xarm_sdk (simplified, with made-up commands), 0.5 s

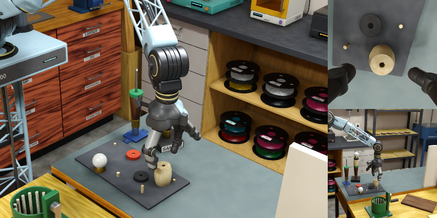R 822 13 984, 0 1 -100, -6 100 1, 76, tips 0 -51 176, 30 125 157, 0 48 178, -30 123 159. Base. Camera 1508 -875 1760, -54 69 -49, 77 63 4
arm.set_servo_cartesian([822.1, 13.4, 984.0, 179.6, 0.0, -176.5])
arm.set_gripper_position(424)
arm.move_thumb(0.0, -51.1, 175.5)
arm.move_index(30.3, 124.9, 156.6)
arm.move_middle(0.0, 48.3, 177.6)
arm.move_ring(-30.3, 122.8, 158.8)
base.move(0.0, 0.0, 0.0)

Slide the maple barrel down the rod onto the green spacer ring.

arm.set_servo_cartesian([821.9, 13.8, 941.9, 180.0, -0.2, -176.5])
arm.set_gripper_position(345)
arm.move_thumb(0.0, -43.2, 175.5)
arm.move_index(30.3, 124.8, 157.0)
arm.move_middle(0.0, 40.5, 177.6)
arm.move_ring(-30.3, 125.3, 156.3)
base.move(-0.1, 0.0, 0.0)
